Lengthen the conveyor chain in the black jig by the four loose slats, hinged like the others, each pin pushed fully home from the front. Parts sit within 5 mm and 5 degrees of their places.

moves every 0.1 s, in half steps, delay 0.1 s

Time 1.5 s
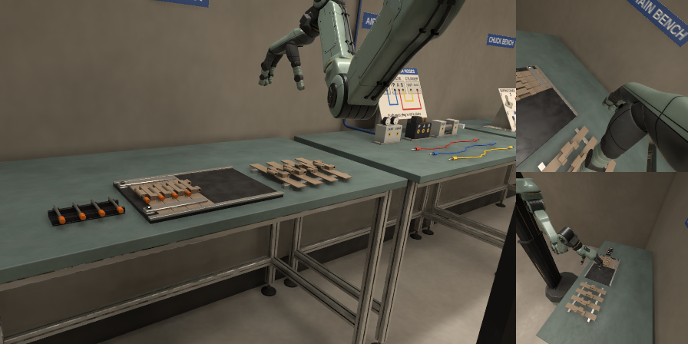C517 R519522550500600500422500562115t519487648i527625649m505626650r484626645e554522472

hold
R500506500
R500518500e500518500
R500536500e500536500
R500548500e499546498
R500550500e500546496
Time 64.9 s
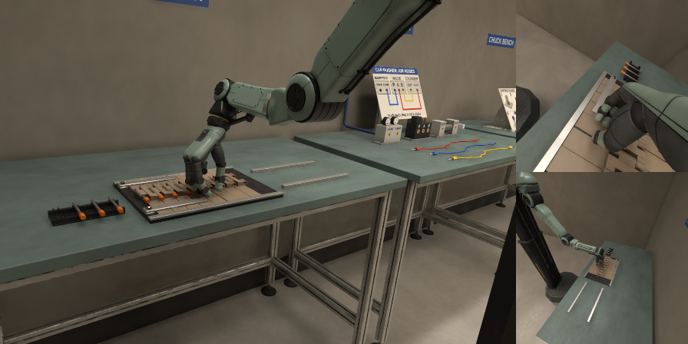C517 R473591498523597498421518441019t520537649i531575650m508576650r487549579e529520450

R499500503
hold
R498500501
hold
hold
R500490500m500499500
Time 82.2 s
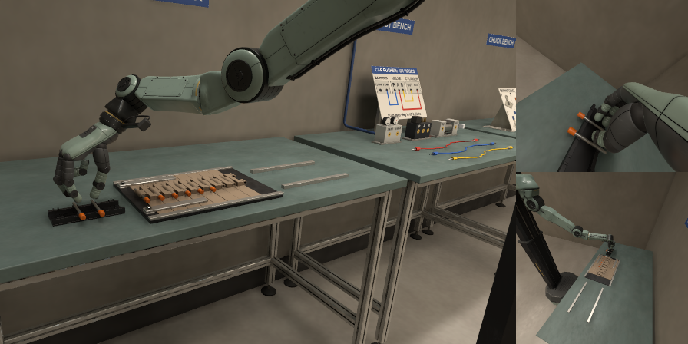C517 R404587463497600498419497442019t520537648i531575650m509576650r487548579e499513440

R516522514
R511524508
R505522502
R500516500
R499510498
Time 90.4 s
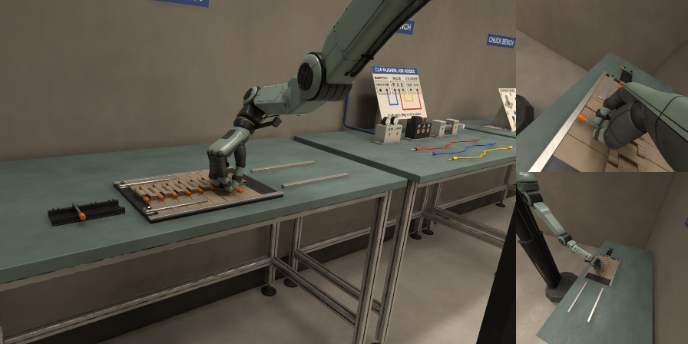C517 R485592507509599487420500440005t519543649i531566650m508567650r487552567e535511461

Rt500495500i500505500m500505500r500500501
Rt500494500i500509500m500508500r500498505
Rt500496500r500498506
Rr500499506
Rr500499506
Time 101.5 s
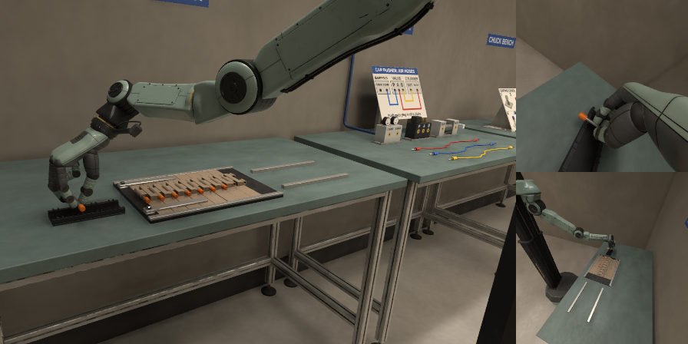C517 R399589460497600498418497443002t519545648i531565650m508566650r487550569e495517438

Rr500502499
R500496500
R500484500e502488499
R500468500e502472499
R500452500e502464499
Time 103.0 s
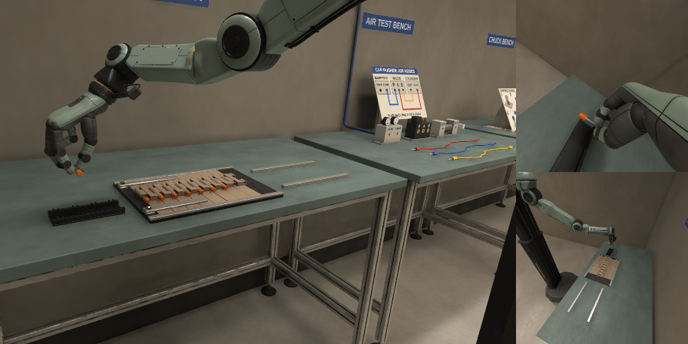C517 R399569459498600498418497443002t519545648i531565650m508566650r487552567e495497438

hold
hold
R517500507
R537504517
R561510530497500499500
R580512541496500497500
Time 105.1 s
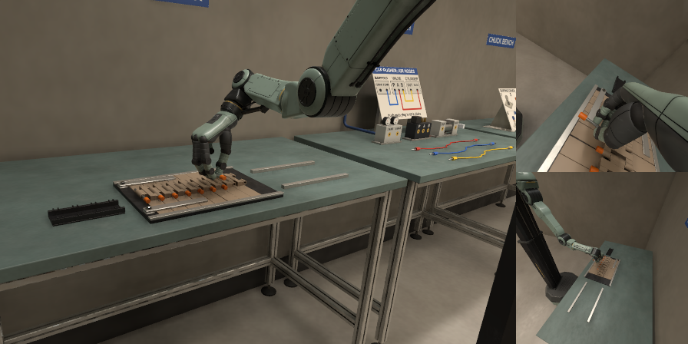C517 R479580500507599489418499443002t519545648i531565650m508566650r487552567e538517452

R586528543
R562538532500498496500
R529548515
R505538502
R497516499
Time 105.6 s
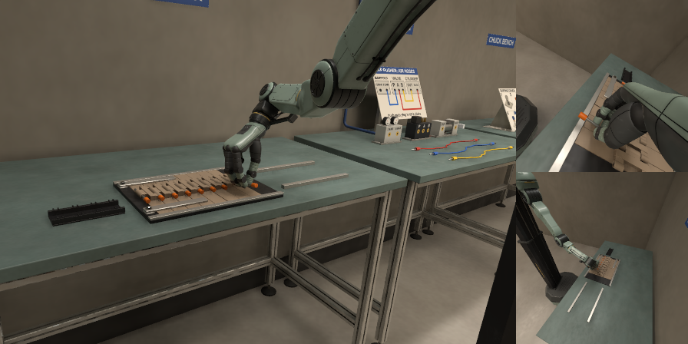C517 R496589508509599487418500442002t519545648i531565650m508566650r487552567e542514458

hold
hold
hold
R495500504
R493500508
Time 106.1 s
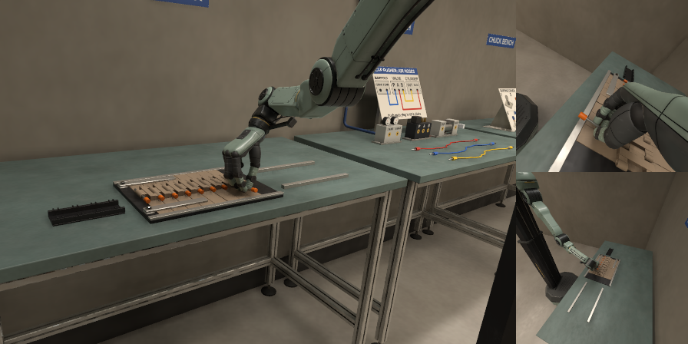C517 R495591508509599487418500442002t519545648i531565650m508566650r487552567e541513459

R492498511
R494498510
R494500510
R494500510
R494500510
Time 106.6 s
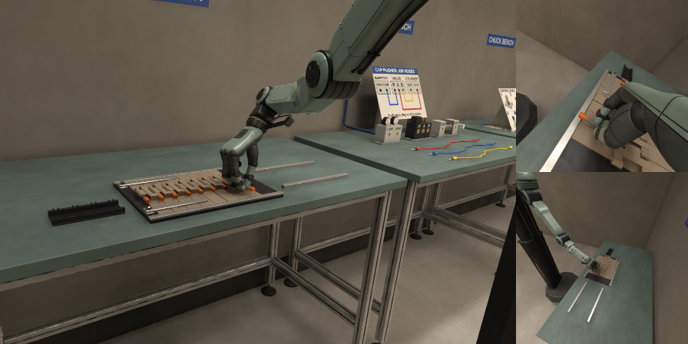C517 R494591510509599487418500442002t519545648i531565650m508566650r487552567e539510463

R495500507
R495498504
hold
hold
hold
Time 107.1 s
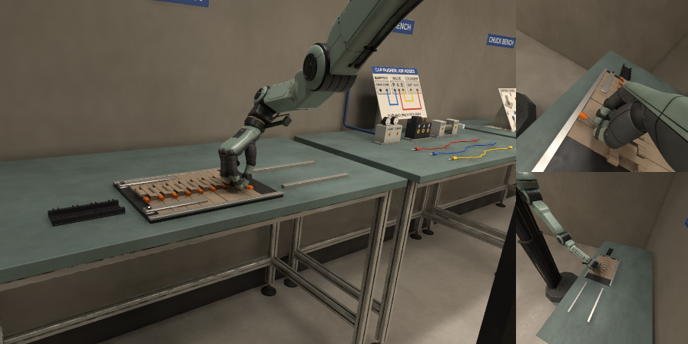C517 R493591512509599487418500442002t520545648i531565650m508566650r487552567e538507465

hold
hold
hold
Rt501507498i499496499
Rt500502499i500499499m500499499
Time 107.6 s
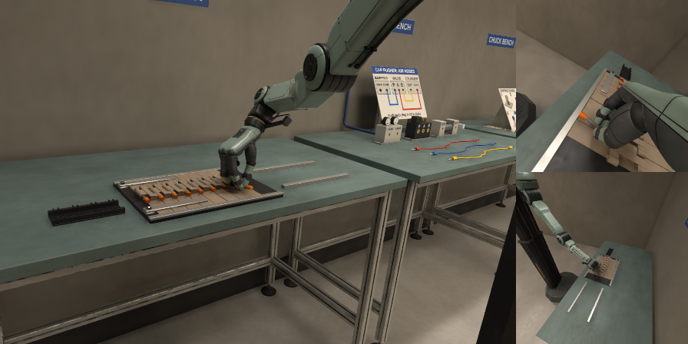C517 R493591512509599487418500442002t520545648i531565650m508565650r487552567e538507465

Rt500499500i500501500m500501500
hold
R501500502i500501500m500501500
Rt500499500i500501500m500501500
R500500500t500497500i500503500m500503500
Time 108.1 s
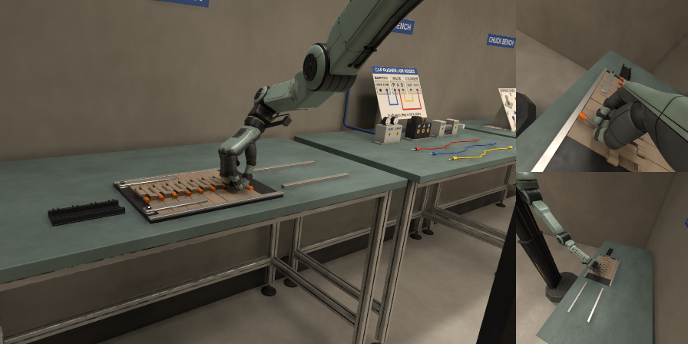C517 R493591512509599487418500442005t520543648i531567650m509567650r487552567e538506465

Rt500493500i500508500m500508500r500498503
Rr500497507
Rt500497500r500497508
R500498500r500499507
R503484496r500499505
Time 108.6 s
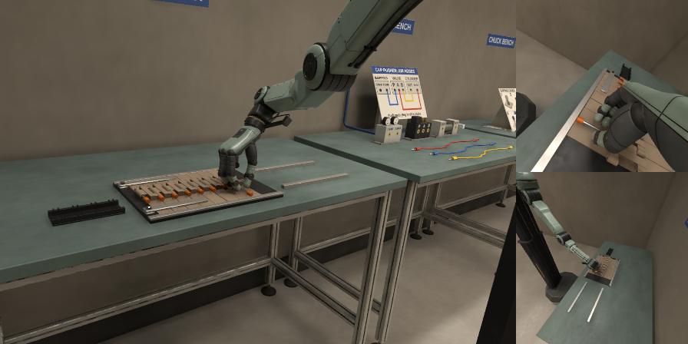C517 R492591512509599487418500442020t519537648i531575650m509575650r487549575e538507465

R509470491502500499500
R521478479505500496500r500500502
R531492467506498490500
R536498460506498490500
R542500455508498489500
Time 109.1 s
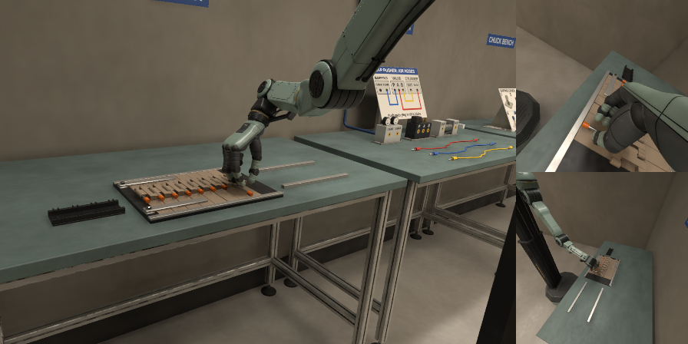C517 R498587507514599492419506442019t519537648i531575650m509575650r487548579e543519452

R551502449509498487500
R543510457507498488500
R525522474505498493500
R507522492
R495512507499500498500
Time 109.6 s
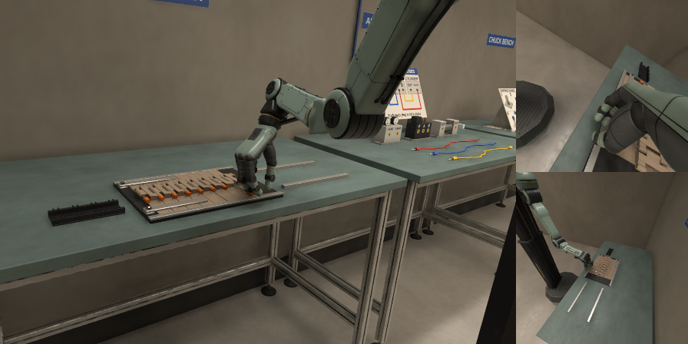C517 R508589497521598499421517442019t519537648i531575650m509575650r487549579e548527440

R488502517499500498500
R486498520
R481498529
R472500543
R466502552
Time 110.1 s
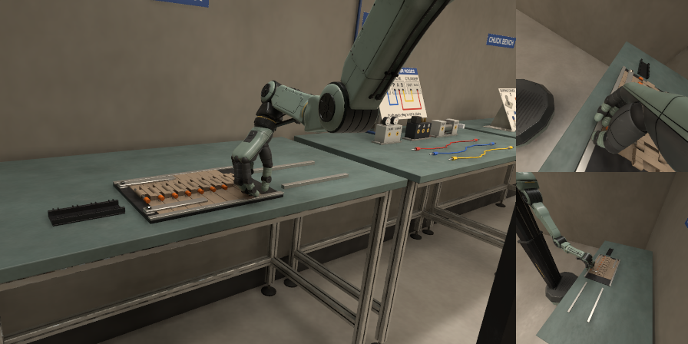C517 R504590503522597499421517441019t519537648i531575650m509575650r487549579e543522449

R462500554
R469498542
R481498525
R492498511
R496498506
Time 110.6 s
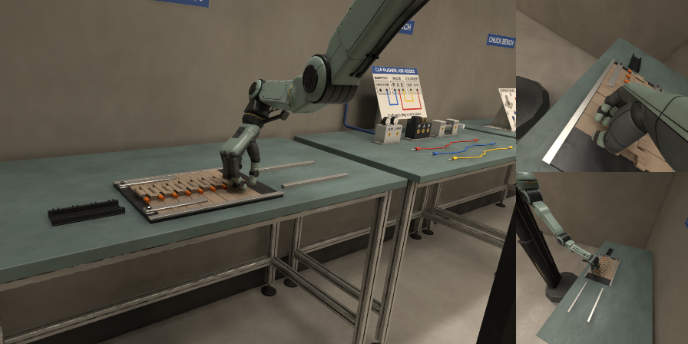C517 R496591514523597498421517441019t519537648i531575650m509575650r487549579e537511460

hold
R499500503
hold
hold
R500498500t500499500i500501500m499501499
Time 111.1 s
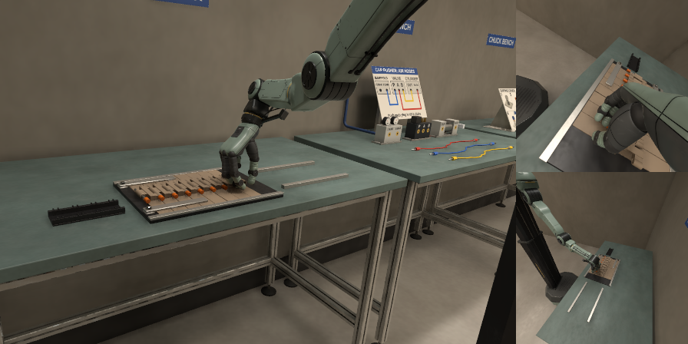C517 R496590515522598499421517441020t519537648i531575650m509576650r487549579e537511460

R502488499t500496500i500505500m499505499
R502472499t500492500i500508500m499509499
R495454507t500490500i500510500m500511500
R486438518t500489500i500511500m500510501
R475430535t500489500i500511500m500510501
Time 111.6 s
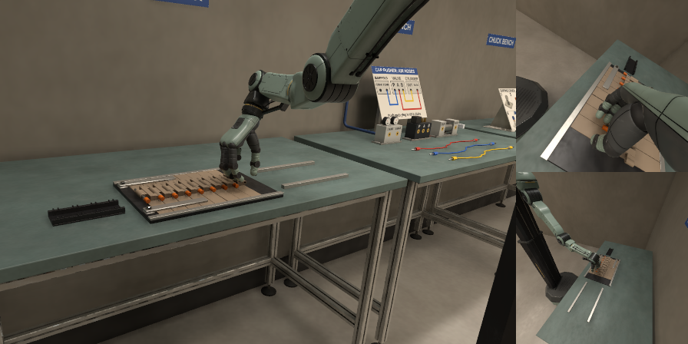C517 R495581516522598499421517441042t519526648i531586650m508587649r487549579e537511461

R468432544t500490500i500509500m500508500
R465432551
R466434548
R472444538
R481460525
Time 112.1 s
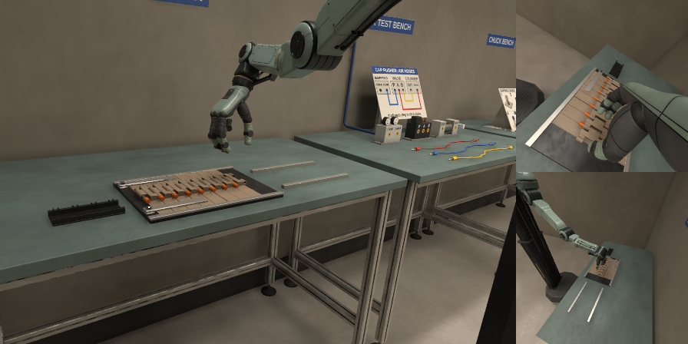C517 R486563529522597499421517441060t519517648i531595650m508595649r487549579e530492474

R491480513
hold
R500500500
hold
hold
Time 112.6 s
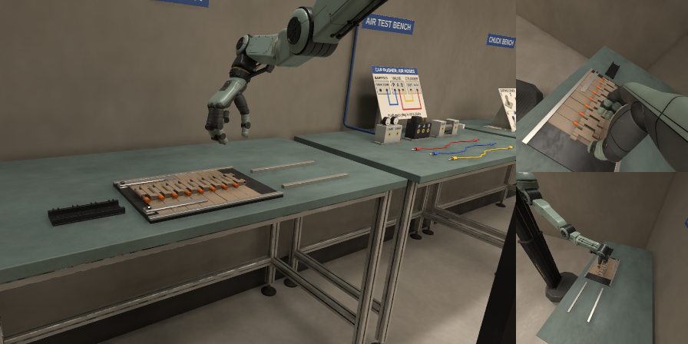C517 R485560530522598499421517441060t519517648i531595650m508595649r487549579e529489476

hold
hold
hold
hold
hold
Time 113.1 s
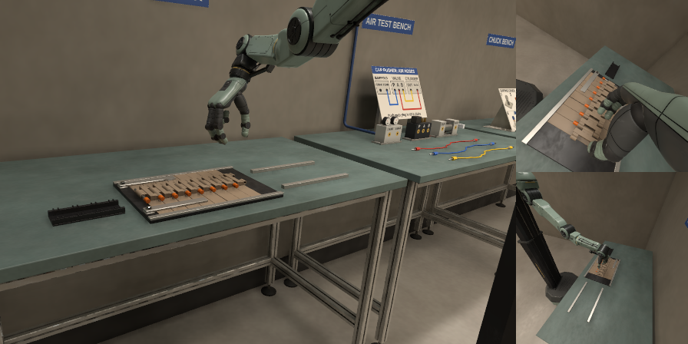C517 R485560530522598499421517441060t519517648i531595650m508595649r487549579e529489476

hold
hold
hold
hold
hold
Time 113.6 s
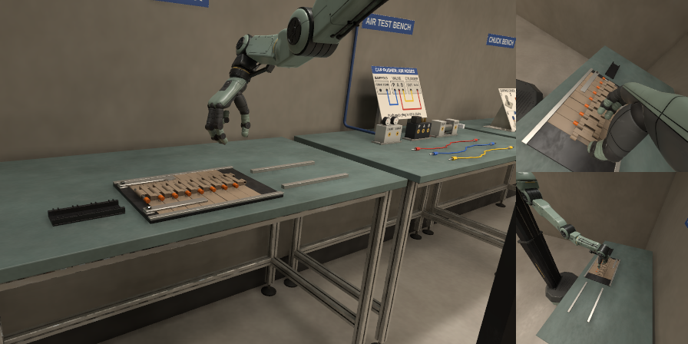C517 R485560530522598499421517441060t519517648i531595650m508595649r487549579e529489476

done
